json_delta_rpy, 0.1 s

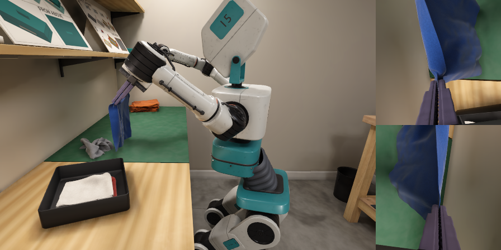R 640 -46 289, 57 37 -73, 68 29 67, 2. L 543 181 263, 65 17 -74, -68 -29 -67, 3. Base. Camera -70 876 443, 35 -88 -31, -92 -38 2

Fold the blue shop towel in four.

{"right": {"position": {"x": -4.9, "y": -2.4, "z": -3.9}, "rotation": {"roll": -0.2, "pitch": 0.5, "yaw": 0.1}, "grip": 0.01}, "left": {"position": {"x": -5.0, "y": -2.1, "z": -4.0}, "rotation": {"roll": -0.2, "pitch": 0.5, "yaw": -0.1}, "grip": 0.04}}
